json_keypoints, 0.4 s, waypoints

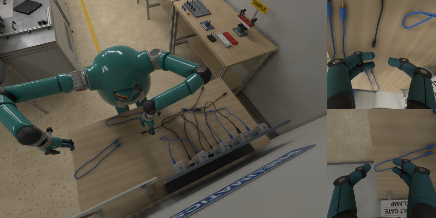R 345 -420 176, 1 0 -100, 0 100 0, 50, tips 0 -34 146, 12 33 147, -12 33 147. L 385 26 120, 4 -17 -99, 98 19 0, 26, tips 0 22 130, 12 -21 131, -12 -21 131. Base. Camera 708 -23 974, -42 20 -88, 40 92 2
{"right": {"points": [344.1, -419.9, 296.3, 345.0, -455.4, 176.4, 345.0, -385.6, 176.1], "thumb": [0.0, -33.8, 145.6], "index": [11.5, 33.0, 146.6], "middle": [-11.5, 33.0, 146.6]}, "left": {"points": [380.8, 45.7, 238.4, 407.7, 30.2, 120.2, 362.4, 21.4, 120.0], "thumb": [0.0, 22.0, 129.6], "index": [11.5, -21.1, 130.8], "middle": [-11.5, -21.3, 130.6]}, "base": [0.0, 0.0, 0.000]}

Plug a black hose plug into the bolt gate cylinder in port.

{"right": {"points": [344.1, -420.2, 296.0, 344.9, -455.8, 176.1, 345.0, -385.5, 175.9], "thumb": [0.0, -34.1, 145.6], "index": [11.5, 33.4, 146.7], "middle": [-11.5, 33.4, 146.7]}, "left": {"points": [356.9, 19.0, 159.1, 378.8, -2.2, 40.8, 332.7, -0.5, 40.9], "thumb": [0.0, 21.9, 129.6], "index": [11.5, -21.5, 130.8], "middle": [-11.5, -21.9, 130.6]}, "base": [-0.1, 0.0, 0.000]}
